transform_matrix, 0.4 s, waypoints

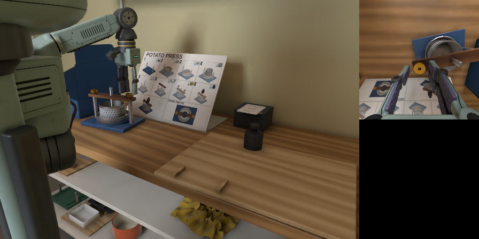R 708 141 151, 0 0 -100, 20 98 0, 44. Base. Camera -60 -438 356, 85 41 -33, 43 -90 0
matrix: -0.980 0.199 -0.005 0.708 0.199 0.980 0.000 0.141 0.004 -0.001 -1.000 0.151; gripper: 0.044
base: 0.000 0.000 0.000

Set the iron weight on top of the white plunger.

matrix: -0.984 0.177 -0.004 0.708 0.177 0.984 0.000 0.074 0.004 -0.001 -1.000 0.178; gripper: 0.078
